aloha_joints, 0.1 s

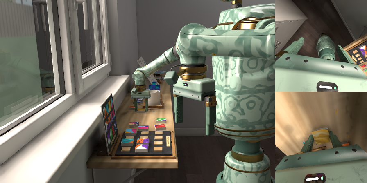R joints 73 56 -102 49 -97 69 -113, 476 -552 16, 0 1 -100, 99 -11 0, 53. L joints 102 107 -95 135 -127 112 -153, 259 436 240, 0 0 -100, 57 -82 0, 110. Torso joints 369. Base. Camera 329 1181 480, 9 -98 -20, -100 -9 -4
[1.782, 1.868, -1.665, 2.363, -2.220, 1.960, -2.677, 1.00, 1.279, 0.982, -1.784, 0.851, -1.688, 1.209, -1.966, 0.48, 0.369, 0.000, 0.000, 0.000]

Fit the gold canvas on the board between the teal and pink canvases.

[1.782, 1.867, -1.665, 2.363, -2.221, 1.960, -2.676, 1.00, 1.278, 0.977, -1.783, 0.841, -1.686, 1.210, -1.972, 0.34, 0.369, 0.000, 0.000, 0.000]
